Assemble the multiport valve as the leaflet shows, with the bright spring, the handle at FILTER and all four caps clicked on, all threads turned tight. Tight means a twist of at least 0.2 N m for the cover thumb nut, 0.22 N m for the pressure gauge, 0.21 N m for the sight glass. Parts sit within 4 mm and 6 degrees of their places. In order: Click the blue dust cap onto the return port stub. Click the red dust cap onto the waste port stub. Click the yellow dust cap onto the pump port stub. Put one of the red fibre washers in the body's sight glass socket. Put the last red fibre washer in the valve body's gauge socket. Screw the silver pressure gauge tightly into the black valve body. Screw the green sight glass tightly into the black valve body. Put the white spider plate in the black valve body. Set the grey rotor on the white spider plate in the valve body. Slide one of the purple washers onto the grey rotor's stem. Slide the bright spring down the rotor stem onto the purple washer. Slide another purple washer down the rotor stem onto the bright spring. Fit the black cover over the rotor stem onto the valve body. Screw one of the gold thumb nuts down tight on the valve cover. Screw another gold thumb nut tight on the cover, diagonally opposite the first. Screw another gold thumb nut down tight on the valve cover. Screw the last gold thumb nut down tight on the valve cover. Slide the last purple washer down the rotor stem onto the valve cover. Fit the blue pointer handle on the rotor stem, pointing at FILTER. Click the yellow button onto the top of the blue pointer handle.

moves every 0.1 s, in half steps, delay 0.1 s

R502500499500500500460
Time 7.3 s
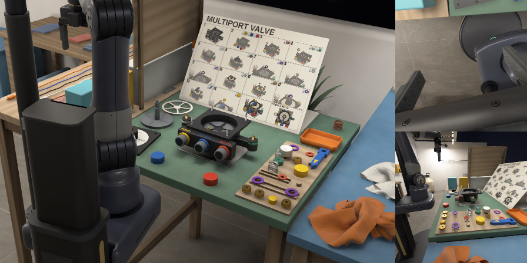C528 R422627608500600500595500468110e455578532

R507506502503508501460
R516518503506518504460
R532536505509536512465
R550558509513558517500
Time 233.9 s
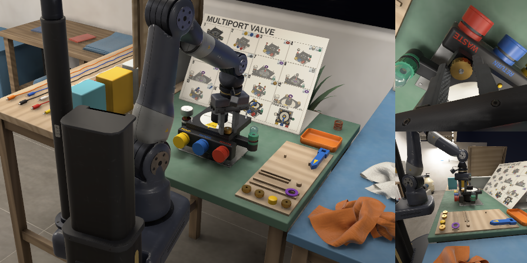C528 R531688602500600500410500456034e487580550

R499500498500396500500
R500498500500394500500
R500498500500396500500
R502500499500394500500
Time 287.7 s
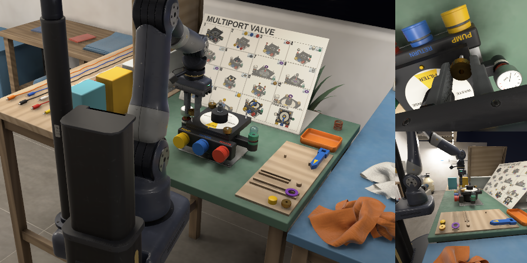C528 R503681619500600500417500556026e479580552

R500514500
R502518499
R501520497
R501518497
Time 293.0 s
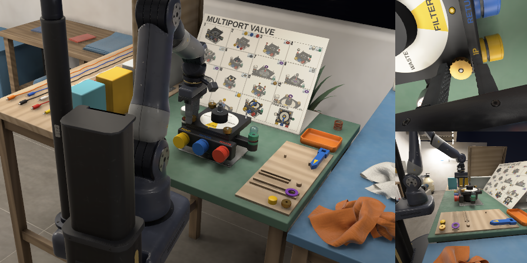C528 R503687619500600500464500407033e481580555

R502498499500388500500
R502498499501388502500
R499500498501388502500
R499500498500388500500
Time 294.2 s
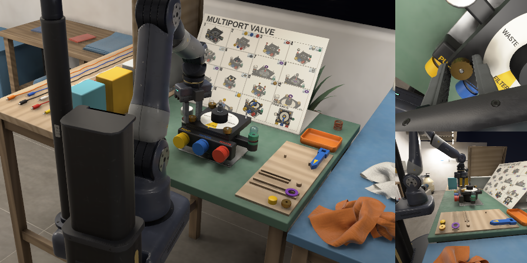C528 R503687619500600500583500556033e481580555

R499498498500386500500
R500498500500388500500
R502500499501388502500
R502500499501388502500
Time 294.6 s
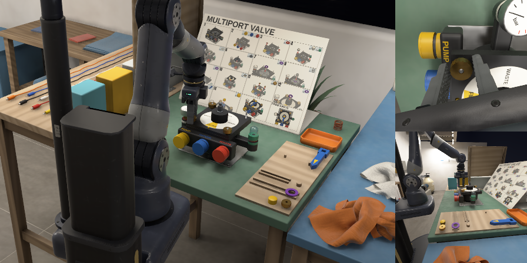C528 R503687619500600499513500599033e480580555

R499498498500390500500
R499498498502396499500
R501500497502408499500
R502500499500436500467
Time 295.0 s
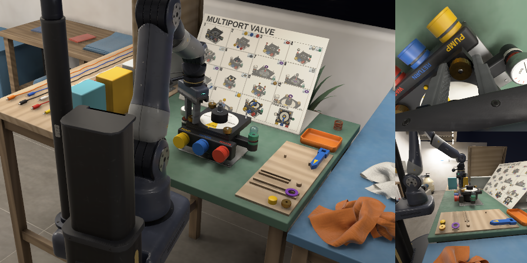C528 R503687619500600500436500577033e480580555

R500500500500472500500
hold
hold
R500500500500526500500
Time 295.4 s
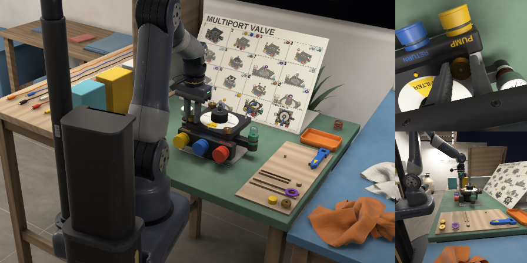C528 R503687619500600500417500555025e480580555

R500500500500570500500
R500500500500602500500
R500500500500612500500
R500500500500612500500
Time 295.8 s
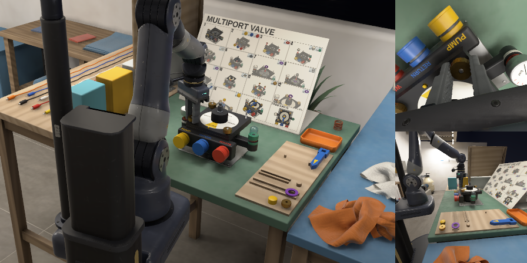C528 R503687619500600500449500586025e480580555

R500500500500610500500
R500500500500612500500
R500500500500614500500
R500500500500610500500
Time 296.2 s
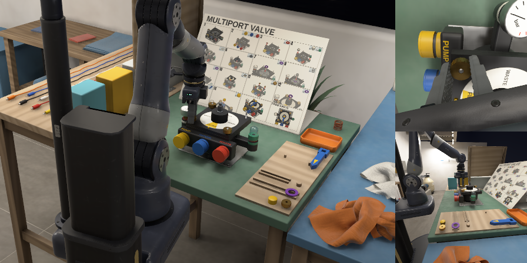C528 R503687619500600500531500595025e481580555

R500500500500612500500
R499500498500612500500
R499500498500612500500
R499500498500612500500
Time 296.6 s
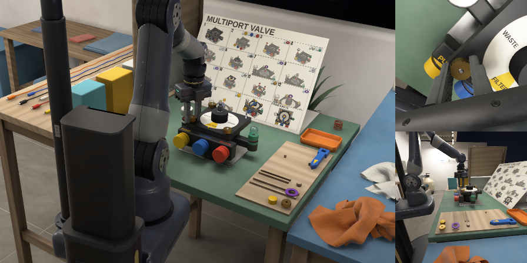C528 R503687619500600500592500540025e480580555

R499500498500612500500
R499500498500612500500
R499500498500612500500
R499500498500614500500
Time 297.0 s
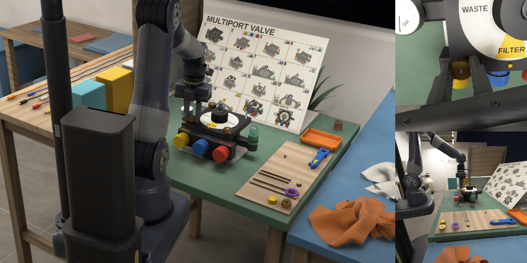C528 R503687619500600500591500459025e481580555

R499500498500612500500
R499500498500612500500
R499500498500614500500
R499500498500614500500
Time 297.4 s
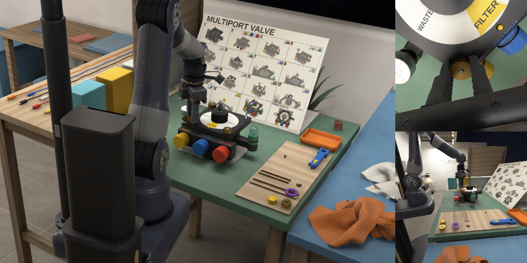C528 R503687619500600500529500404025e481580555

R499500498500610500500
R499500498500612500500
R500500500500612500500
R500500500500612500500
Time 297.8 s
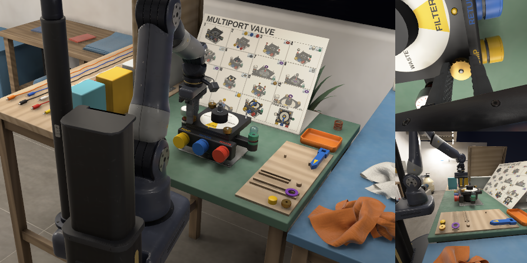C528 R503687619500600500448500415025e480580555

R500500500500612500500
R500500500500606500500
R500500500500592500500
R500500500500566500500
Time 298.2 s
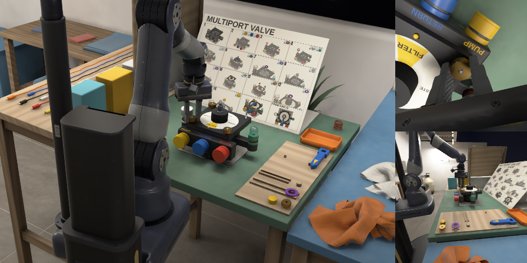C528 R503687619500600500402500480025e481580555

R500500500500530500500
hold
hold
R500500500500500500510
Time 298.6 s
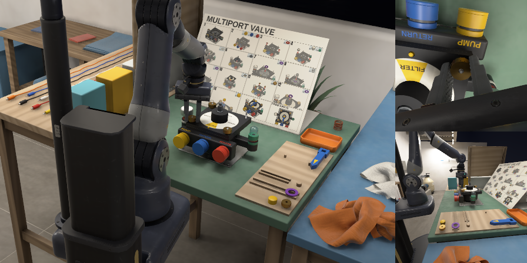C528 R503687619500600500401500510025e481580555

R500500500500500500508
hold
hold
R499498498500492500500
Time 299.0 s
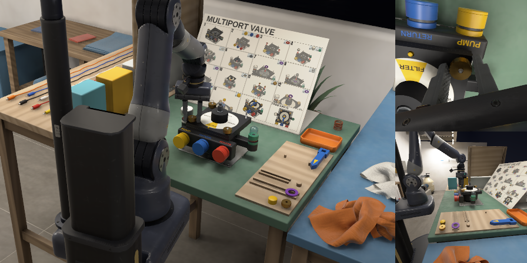C528 R503687619500600500401500510033e481580555

R499498498500452500500
R501500497501410502500
R502500499501392502500
R502500499500390500500
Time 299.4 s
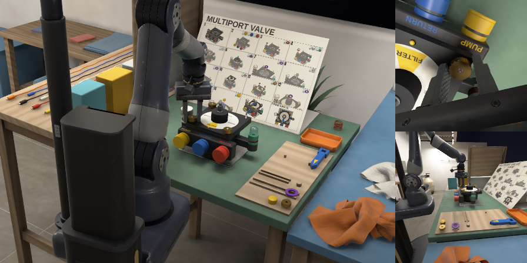C528 R503687619500600500403500475033e481580555

R500498500500386500500
R499500498500386500500
R499500498500386500500
R502498499500388500500
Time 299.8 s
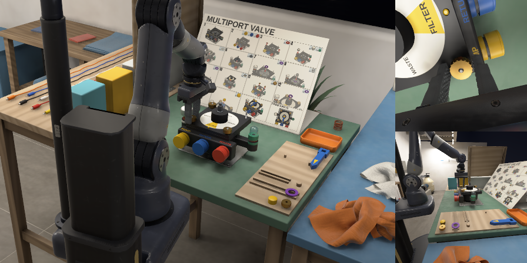C528 R503687619500600500454500411033e481580555

R502498499501388502500
R499500498501388502500
R499500498500388500500
R502500499500388500500
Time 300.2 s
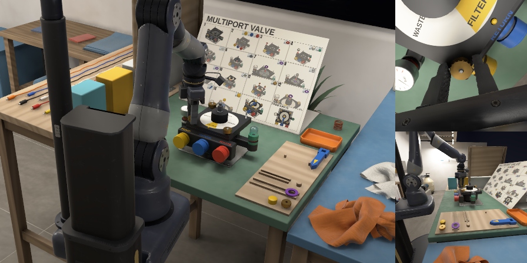C528 R503687619500600500536500407033e481580555

R502500499500390500500
R500498500500390500500
R499498498500388500500
R499500498500388500500
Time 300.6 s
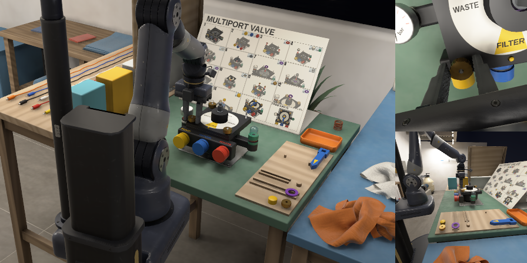C528 R503687619500600500594500465033e481580555

R502500499500388500500
R502500499500388500500
R502498499500388500500
R499498498500388500500
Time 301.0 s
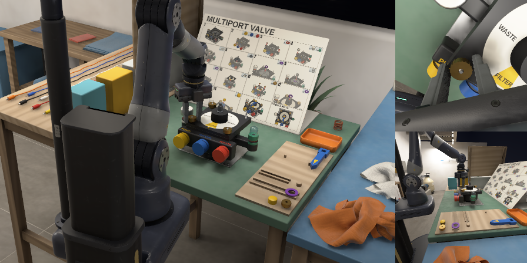C528 R503687619500600500589500546033e481580555

R499500498501388502500
R500500500501388502500
R502500499500390500500
R501500497500388500500
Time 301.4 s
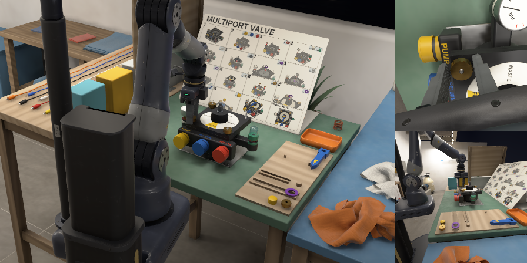C528 R503687619499600500524500597033e481580555

R499500498500388500500
R500498500502390499500
R500498500502400499500
R501498497500420500467
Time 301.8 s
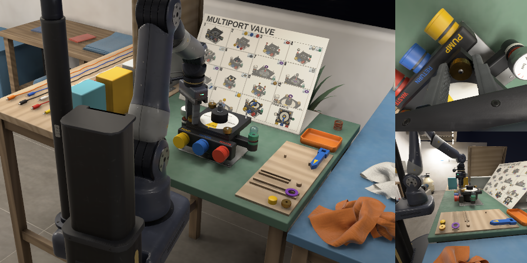C528 R503687619500600500443500582033e481580555

R501500497500454500500
hold
R500500500
R500500500500508500500
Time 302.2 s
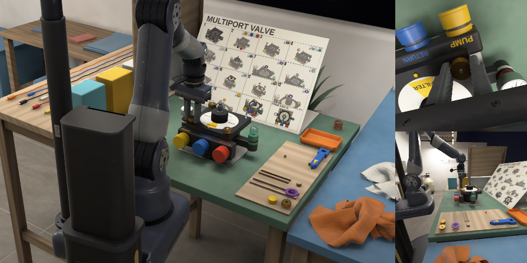C528 R503687619500600500417500555025e480580555

R500500500500548500500
R500500500500590500500
R500500500500608500500
R500500500500610500500
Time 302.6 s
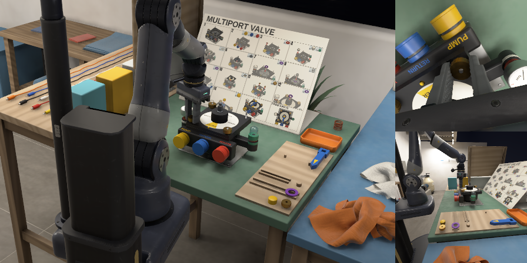C528 R503687619500600500441500580024e481580555

R500500500500612500500
R500500500500612500500
R500500500500614500500
R500500500500612500500
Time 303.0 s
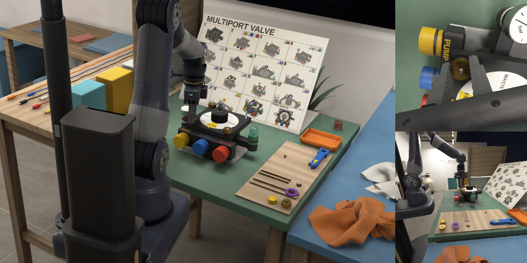C528 R503687619500600500521500598024e481580555

R500500500500612500500
R500500500500612500500
R499500498500612500500
R499500498500614500500
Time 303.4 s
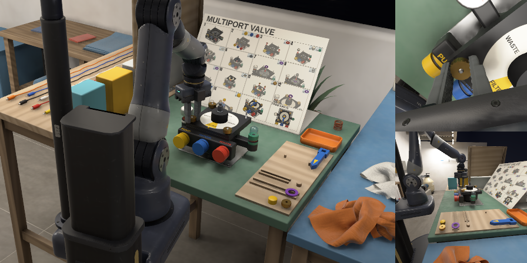C528 R503687619500600500586500550024e481580555

R499500498500612500500
R499500498500612500500
R499500498500614500500
R499500498500612500500
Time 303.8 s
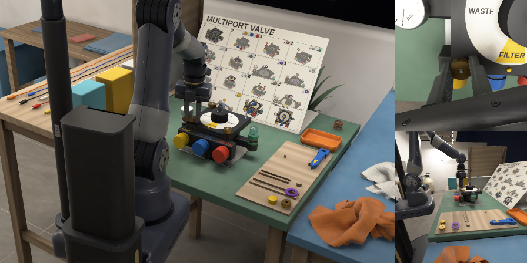C528 R503687619500600500595500468024e481580555

R499500498500612500500
R499500498500614500500
R499500498500612500500
R499500498500610500500
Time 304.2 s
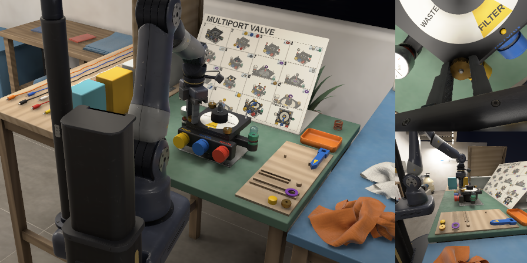C528 R503687619500600500538500408024e481580555

R499500498500612500500
R499500498500612500500
R500500500498614501500
R500500500498614501500
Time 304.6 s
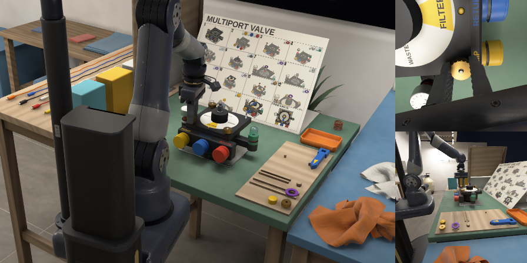C528 R503687619500600500457500410024e481580555

R500500500500612500500
R500500500500608500500
R500500500500598500500
R500500500500582500500
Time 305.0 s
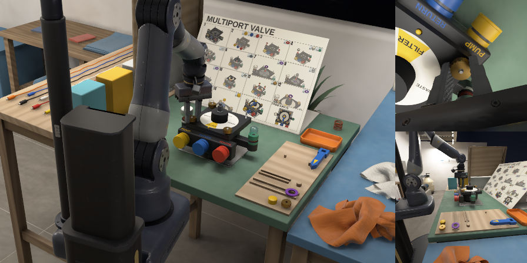C528 R503687619500600500404500471024e481580555

R500500500500548500500
hold
hold
hold
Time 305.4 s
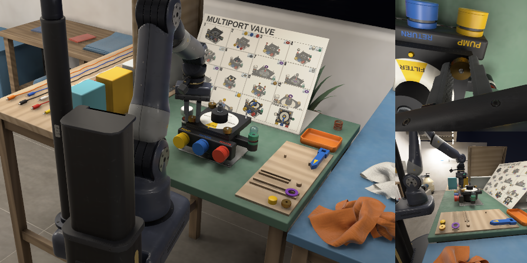C528 R503687619500600500401500510024e481580555

R500500500500500500510
R500500500500500500509
hold
hold
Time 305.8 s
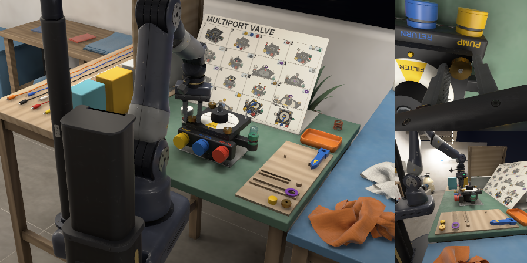C528 R503687619500600500401500510033e481580555

R499500498500474500500
R499500498500430500500
R501498497500398500500
R502498499500390500500
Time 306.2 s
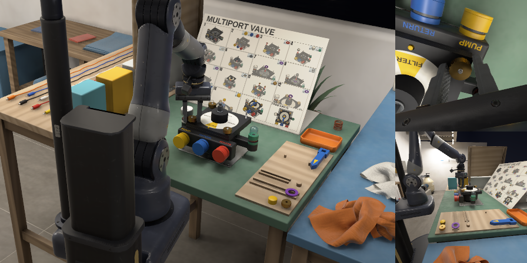C528 R503688619500600500401500486033e481580555

R502500499501390502500
R500500500501388502500
R499500498500386500500
R499498498500386500500
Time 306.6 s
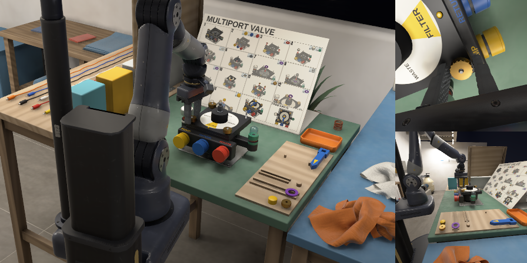C528 R503688619500600500444500417033e481580555

R502498499500388500500
R502500499500388500500
R500500500500388500500
R499500498500388500500
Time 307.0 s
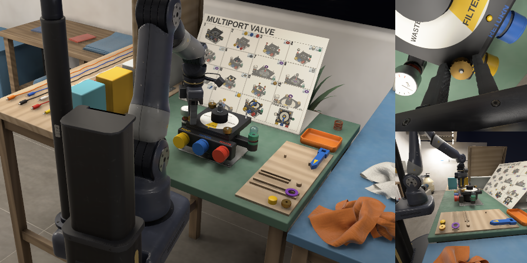C528 R503687619500600500526500403033e481580555

R501500497500390500500
R502498499500388500500
R500498500500388500500
R499500498500388500500
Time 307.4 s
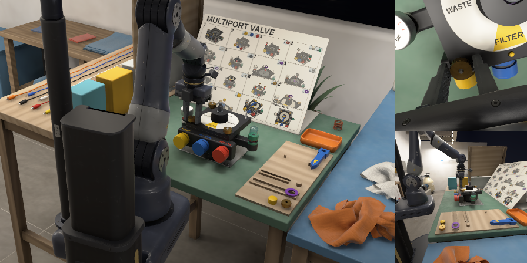C528 R503687619500600500589500455033e481580555

R499500498500388500500
R502500499500386500500
R502498499500386500500
R500498500500388500500
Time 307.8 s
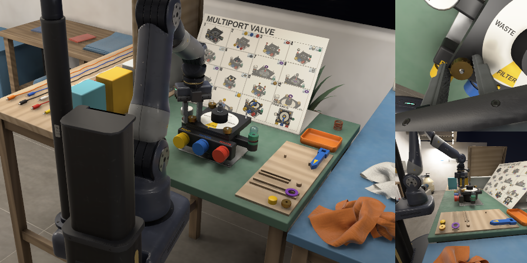C528 R503687619500600500593500537033e481580555

R499500498500388500500
R499500498500390500500
R502500499500388500500
R502498499500388500500
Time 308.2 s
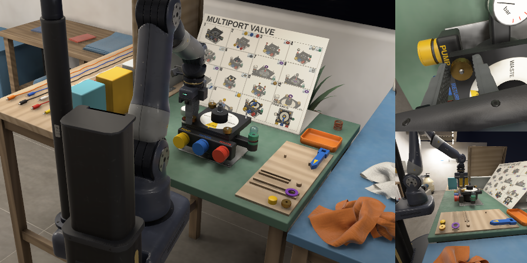C528 R503688619500600500533500594033e481580555

R502500499500388500500
R499500498500390500500
R499500498500396500500
R500498500501410502500
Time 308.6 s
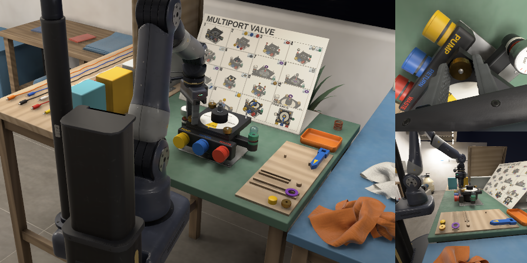C528 R503688619500600500452500588033e481581555

R502498499501436502467
R502500499500470500500
hold
hold
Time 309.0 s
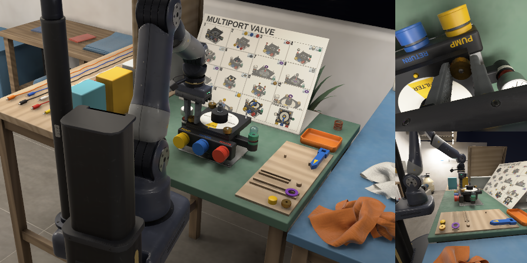C528 R503687619500600500417500555026e481581555

R499500498500526500500
R499500498500570500500
R499500498500602500500
R499500498500612500500
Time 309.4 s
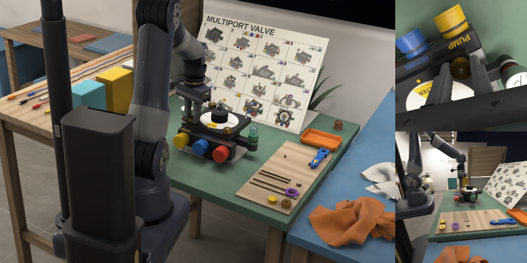C528 R503687619500600500432500573026e481581555

R500500500500612500500
R500500500499612498500
R500500500499612498500
R500500500500612500500
